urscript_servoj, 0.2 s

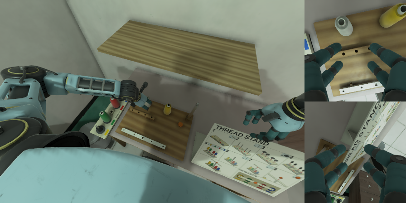R joints 79 82 -74 130 -88 95 24, 361 -301 335, 0 -1 -100, -91 -41 0, 29, tips 19 -23 131, 19 23 131, -19 23 131, -19 -23 131. L joints 67 60 -97 125 -134 63 -31, 424 174 173, 34 -11 -93, -28 -96 1, 46, tips 18 31 131, 19 -31 131, -19 -31 131, -19 31 131. Torso joints 845. Base. Head 18 58. Camera 119 21 730, 50 16 -85, 31 -95 0
servoj([1.3823, 1.4364, -1.2933, 2.2759, -1.5394, 1.6629, 0.4137]) # right
rq_move(188) # right
set_thumb([0.019, -0.023, 0.131]) # right
set_index([0.019, 0.023, 0.131]) # right
set_middle([-0.019, 0.023, 0.131]) # right
set_ring([-0.019, -0.023, 0.131]) # right
servoj([1.1758, 1.0538, -1.6928, 2.1833, -2.3303, 1.0963, -0.5411]) # left
rq_move(150) # left
set_thumb([0.018, 0.031, 0.131]) # left
set_index([0.019, -0.031, 0.131]) # left
set_middle([-0.019, -0.031, 0.131]) # left
set_ring([-0.019, 0.031, 0.131]) # left
set_torso([0.845])
set_base([0.000, 0.000, 0.0000])
set_head([0.3131, 1.0111])

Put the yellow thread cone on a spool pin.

servoj([1.3821, 1.4386, -1.2931, 2.2766, -1.5379, 1.6618, 0.4124]) # right
rq_move(187) # right
set_ring([-0.019, -0.022, 0.131]) # right
servoj([1.1905, 0.7188, -1.6545, 1.9271, -2.2427, 1.1763, -0.5374]) # left
rq_move(149) # left
set_index([0.019, -0.032, 0.131]) # left
set_ring([-0.019, 0.032, 0.131]) # left
set_base([0.000, 0.000, -0.0002])
set_head([0.3102, 1.0108])
